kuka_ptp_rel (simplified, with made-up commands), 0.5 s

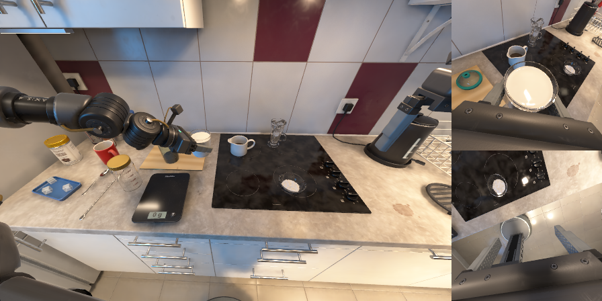R joints 161 31 -130 110 -78 55 153, 409 -288 350, 0 0 -100, 0 -100 0, 110. L joints 123 53 -123 129 -26 -17 -63, 552 182 188, 61 -55 -57, -67 -74 -2, 71. Torso joints 713. Base. Head 11 39. Camera 135 16 515, 76 15 -63, 19 -98 0

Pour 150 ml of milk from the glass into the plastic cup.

R: PTP_REL {A1 0.03, A2 0.10, A3 -0.02, A4 0.08, A5 0.00, A6 -0.04, A7 0.00}
L: PTP_REL {A1 1.92, A2 12.54, A3 1.71, A4 -6.75, A5 -7.74, A6 10.08, A7 -8.49}
L: GRIP(58.4)
